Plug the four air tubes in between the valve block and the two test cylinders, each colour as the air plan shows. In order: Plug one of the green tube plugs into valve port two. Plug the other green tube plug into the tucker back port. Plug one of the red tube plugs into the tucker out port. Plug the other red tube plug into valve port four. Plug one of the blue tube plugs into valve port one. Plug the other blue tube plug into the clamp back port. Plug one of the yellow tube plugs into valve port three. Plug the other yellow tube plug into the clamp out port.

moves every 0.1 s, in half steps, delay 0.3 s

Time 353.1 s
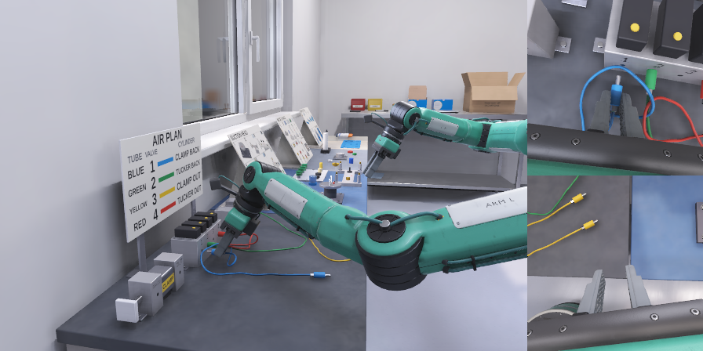C512 R581575571450587503506500600028e693548604 L472601489449585512524500597013e552566405

L496498499
L494498500
L494498500
L494496500
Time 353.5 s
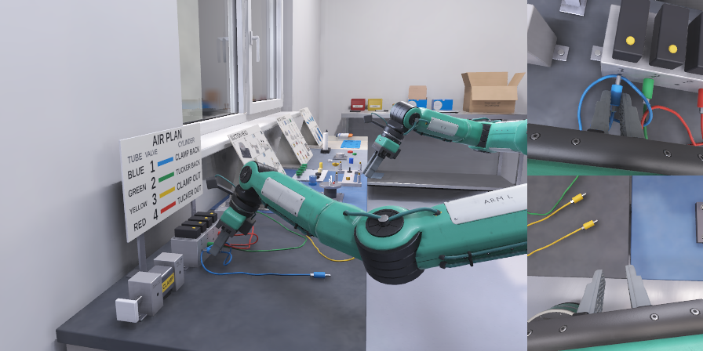C512 R581575571450587503506500600028e693548604 L470601489448585513524500597013e552565406

L494496498
hold
hold
L492496500
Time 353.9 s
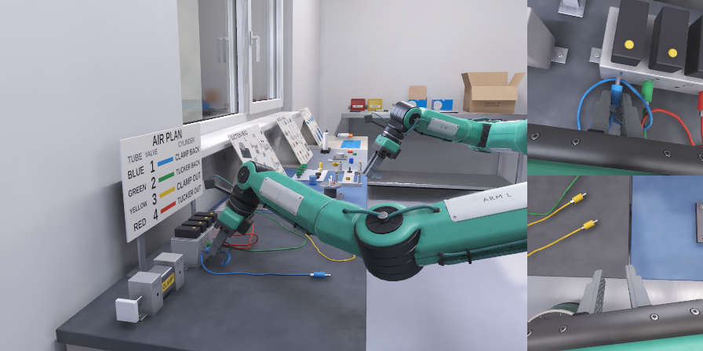C512 R581575571450587503506500600028e693548604 L469601490449585512524500597013e552565408

L485496502
L483496501
L483498501
L483498501
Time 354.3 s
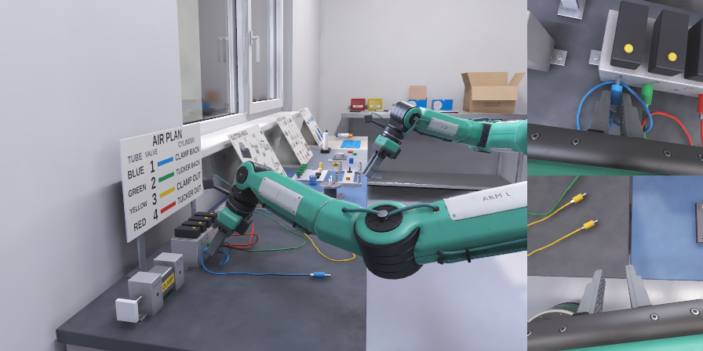C512 R581575571450586503506500600028e693548604 L468601490450586512524500597013e552564409

hold
L499498498
L505498495
hold
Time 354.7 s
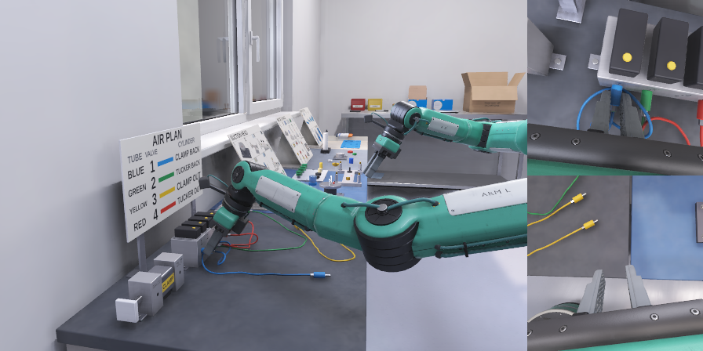C512 R581575571450587503506500600028e692548604 L467601490450586512524500597013e552563411

L505496495
hold
L505496495500500500500
hold
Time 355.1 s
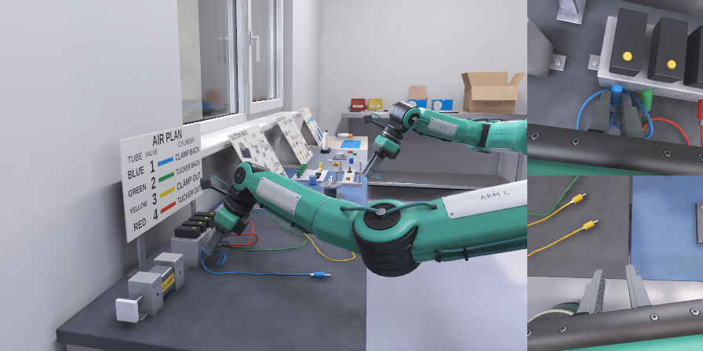C512 R581575571450587503506500600028e693548604 L467601490448585513524500597013e552564409

L505496495500500500515
hold
hold
L502498499
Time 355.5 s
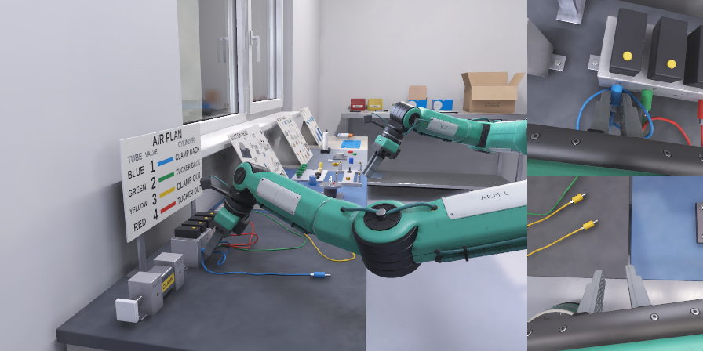C512 R581576571450587503506500600028e693548604 L467601490448584513525500597014e552564409

L504496499
L513480497
L525460492500504500500
L537450487500524500500
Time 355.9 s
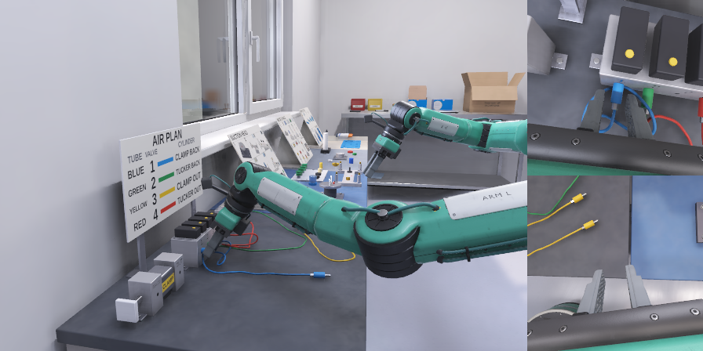C512 R581575571450587503506500600028e693548604 L467601490448585513524500597028e552564408

L546452484500546500500
L551466481501562498500
L553482482502570499500
L550494485502574499500
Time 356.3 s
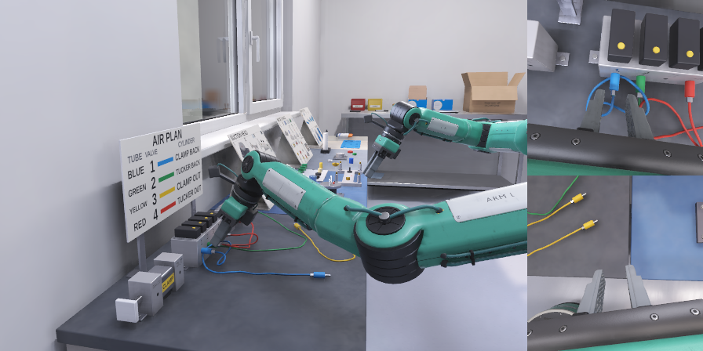C512 R581575571450587503506500600028e693548604 L475592488451584521540501591028e550564398

L546500484502576501500e505518452
L544500485502576501500e505516466
L542502485501576498500
L541502487501576498500
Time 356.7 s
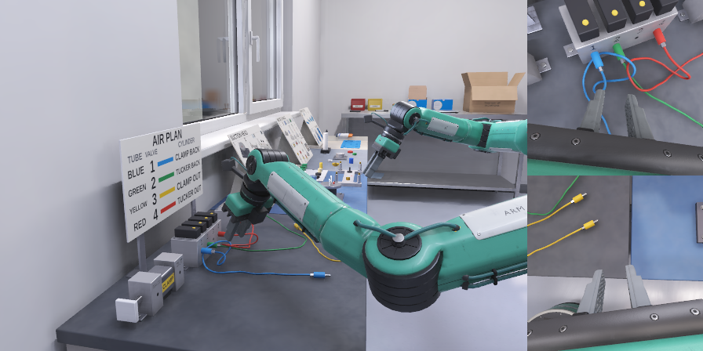C512 R581575571450587503506500600028e693548604 L485590485468584544581501558028e550567384

L539500486502574499500
L542500485502574499500
L539500486502574499500
L539500486501576498500
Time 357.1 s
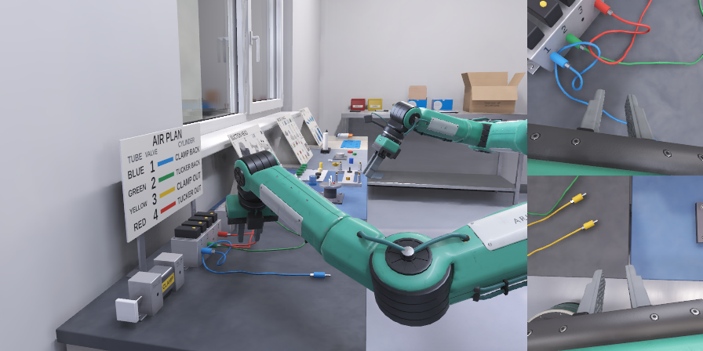C512 R581575571450587503506500600028e693548604 L494590482496584554600500506028e551568380

L541500487500576500500
L543500487502574501500
L542500485501574498500
L544500485501574498500
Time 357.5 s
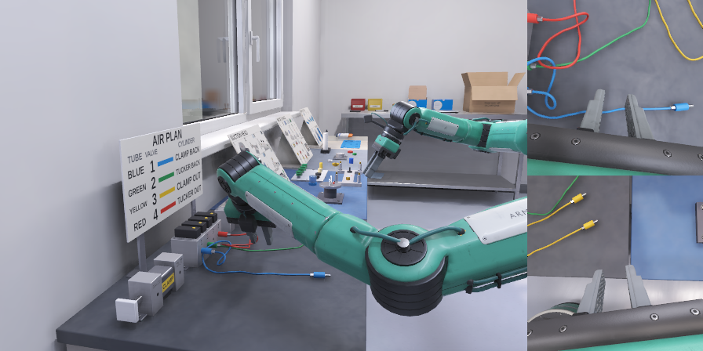C512 R581575571450587503506500600028e693548604 L503591479529584546584500446028e549565386

L544500485500574500500
L546504484500574500500e496470545
L548504484500574500500e494458536
L550512483500574500500e494454527
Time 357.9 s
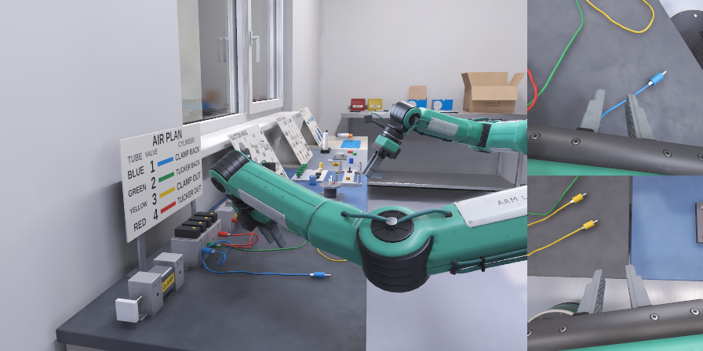C512 R581575571450587503506500600028e693548604 L511591477547584527550500413028e549561395

L551522481501568498500e494458523
L542530483501548498500e497478510
L531532486500528500500e498488501
L517520490500512500500
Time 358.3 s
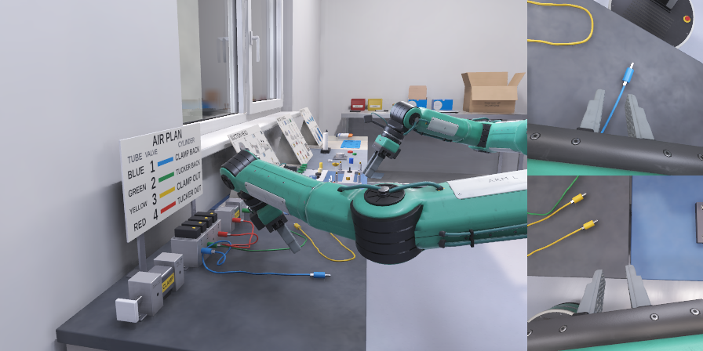C512 R581575571450587503506500600028e693548604 L522595474555583499498500400028e547552399

hold
L502498499
hold
hold
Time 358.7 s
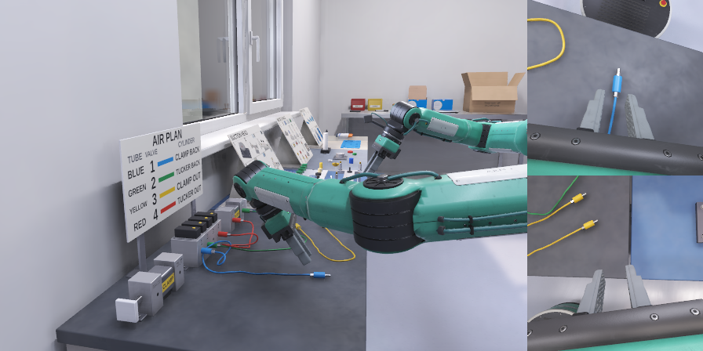C512 R581575571450587503506500600028e693548604 L526600472555583492486500401028e547550399

hold
L501498498
L500500500
hold
L501498498
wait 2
L519524491502496501500e497498482
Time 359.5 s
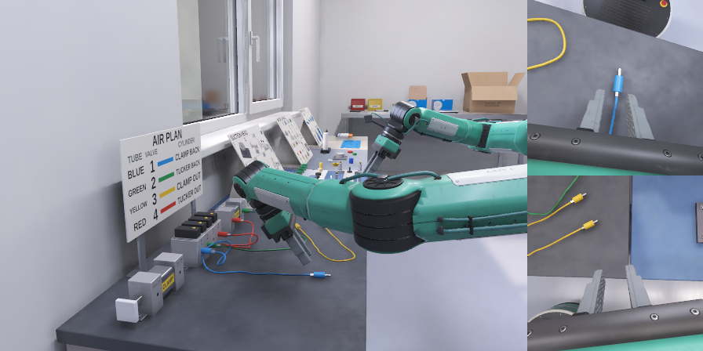C512 R581575571450587503506500600028e693548604 L526600473555583492486500401028e547551399

L533546484500494500500e499508466
L529542485500496500500
L519524493
L511512497
L507506498500500500472
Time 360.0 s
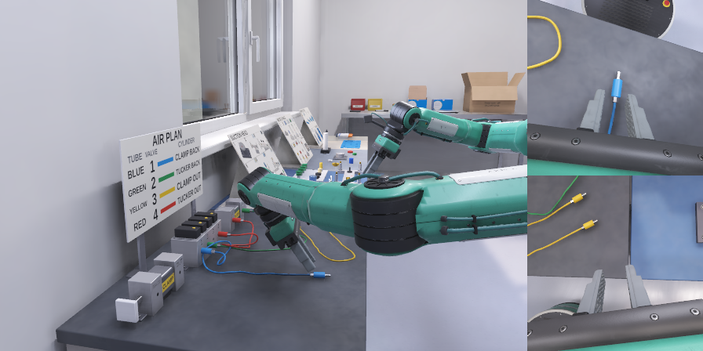C512 R581575571450587503506500600028e693548604 L530607471555583494489500401028e547552394

hold
hold
hold
L501494496
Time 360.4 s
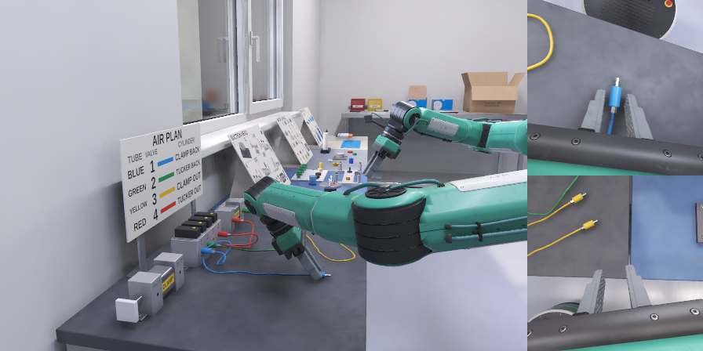C512 R581575571450587503506500600028e693548604 L532609471555583494489500401013e547553393

L497474495500496500500
L490452493500488500500
L475436485500466500500
L463434477500446500500
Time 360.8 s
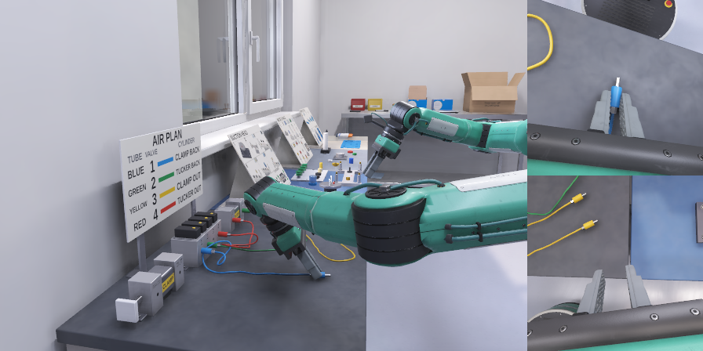C512 R581575571450587503506500600028e693548604 L531605470555583495491500400013e547552392

L451454468502434501500
L446476464502430501500
L443492465500428500500
L445498468500426500500e509496430
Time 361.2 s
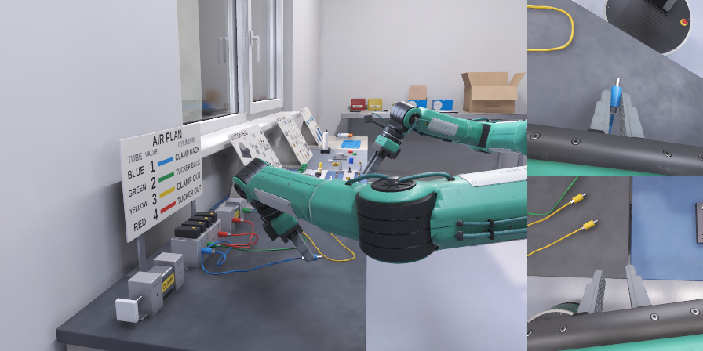C512 R581575571450587503506500600028e693548604 L524595466553584514525500403013e546548381

L447500468500426500500e514498429
L449498467502428501500e515500432
L451500468502428501500
L453500468500426500500
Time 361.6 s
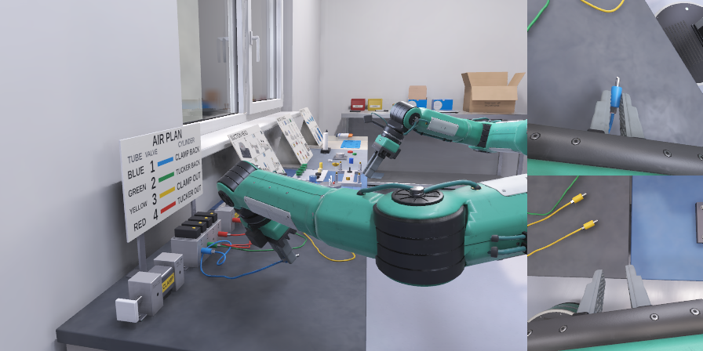C512 R581575571450587503506500600028e693548604 L512594459539583539571500430013e548547364

L452500470499426502500
L452500472499428502500
L454498472500428500500
L454498471500426500500
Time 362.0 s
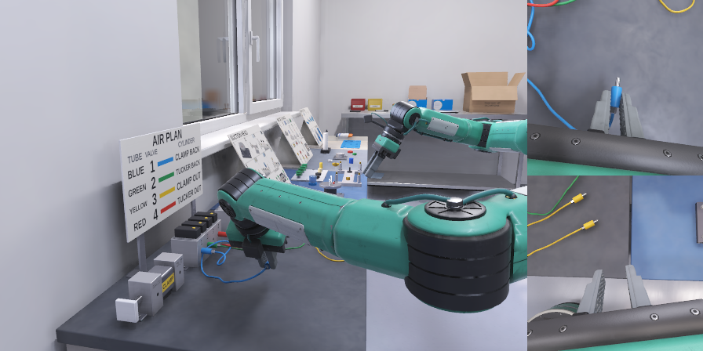C512 R581575571450587503506500600028e693548604 L501594453512583554597500478013e552547350

L452498470499426502500
L450498469499428502500
L449500469500428500500e498478501
L447500468500426500500e492476512
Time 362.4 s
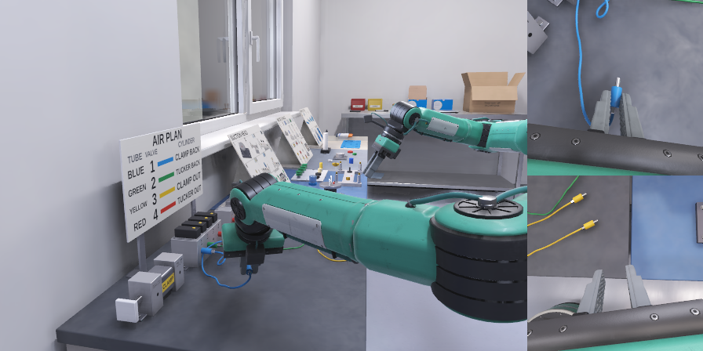C512 R581575571450587503506500600028e693548604 L489594446479583551593500538013e555543343

L443498465500426500500
L441500465499428502500
L434510463499430502500
L433522465500436500500
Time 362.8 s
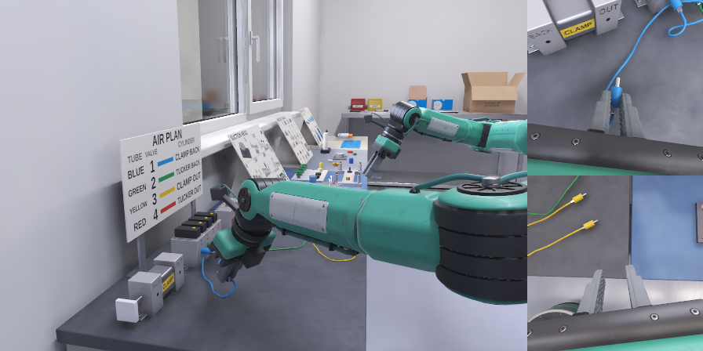C512 R581575571450587503506500600028e693548604 L477595439456583534560500580013e555539344

L438526476500456500500
L450522492500478500500
L469514500
L485504500
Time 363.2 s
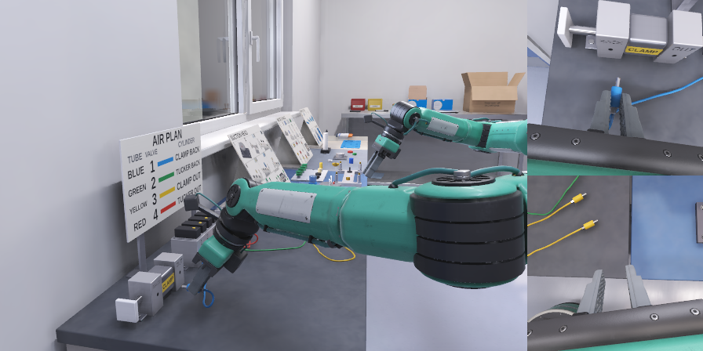C512 R581575571450587503506500600028e693548604 L464599434447583516527499596013e551540353

L496498499499500502500
hold
hold
hold
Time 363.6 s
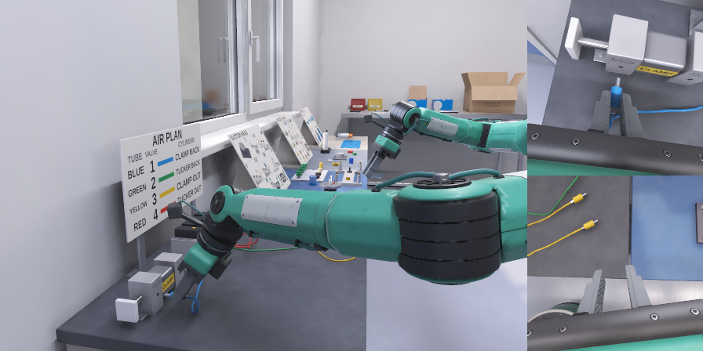C512 R581575571450587503506500600028e693548604 L459601434446583514524500597013e550542357

L491500504
L481502507
L484502506
L491500502
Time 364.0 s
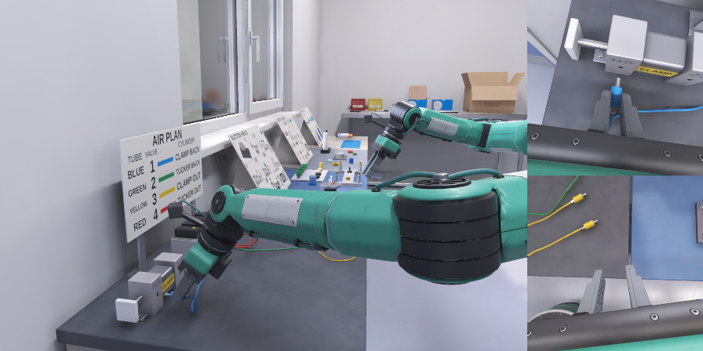C512 R581575571450587503506500600028e693548604 L459601434446583514524500597013e550542358

L496498499
L494498498
L494498500
L495498503
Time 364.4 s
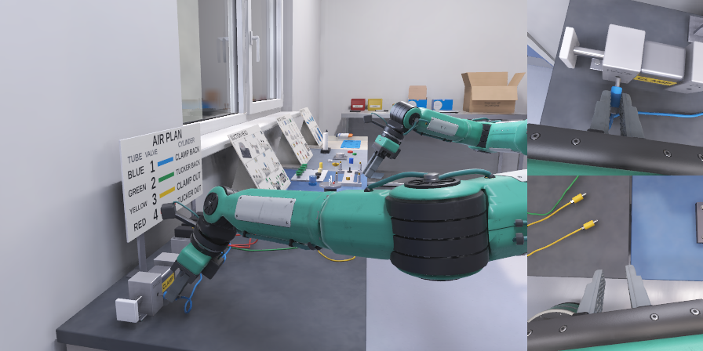C512 R581575571450587503506500600028e693548604 L456601435446583514524500597013e549542360

L496498501
hold
hold
hold
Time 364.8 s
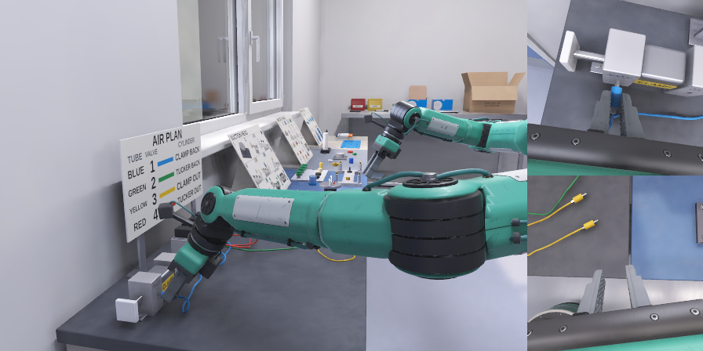C512 R581575571450587503506500600028e693548604 L455601435446583513524500597013e548543362

L491498502
L484498504
L484498504
L482498503
hold
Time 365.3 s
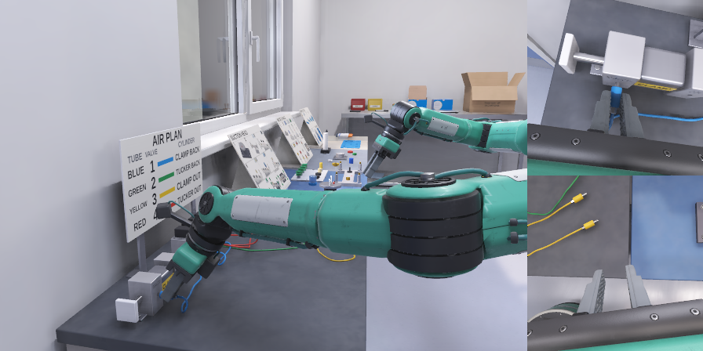C512 R581575571450587503506500600028e693548604 L454601436447584513524500597013e548543363

hold
L498498499
L505498497
L507498498
